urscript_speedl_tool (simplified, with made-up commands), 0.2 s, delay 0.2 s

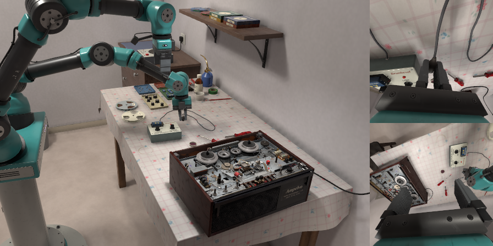R -79 396 1242, 0 100 0, -28 0 96, 94. L 8 759 1518, 9 98 -16, 100 -9 1, 14. Camera 825, 1 46 89, 100 -2 0

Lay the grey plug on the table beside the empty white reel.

right: speedl(in_tool([0.000, 0.000, 0.000, 0.00, 0.00, 0.00]), a=5)
right: rq_move(0)
left: speedl(in_tool([-0.012, -0.146, -0.016, 0.23, -0.16, 1.24]), a=5)
left: rq_move(255)
